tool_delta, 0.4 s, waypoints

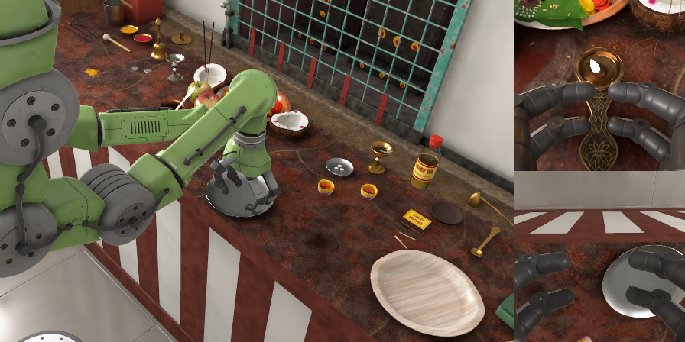R 40 722 780, 0 100 0, -73 0 68, 48, tips 18 -32 131, 18 32 131, -18 32 131, -18 -32 131. L 22 815 1101, 38 64 67, 87 0 -49, 10, tips 18 14 129, 18 -11 128, -18 -16 130, -18 16 130. Camera 832, 6 64 77, 100 -10 0

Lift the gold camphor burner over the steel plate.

R500500500500500500499t500500500i500500501m500500501r500500501 L500500500500500500497t500500502i500498503m500502501r500499501
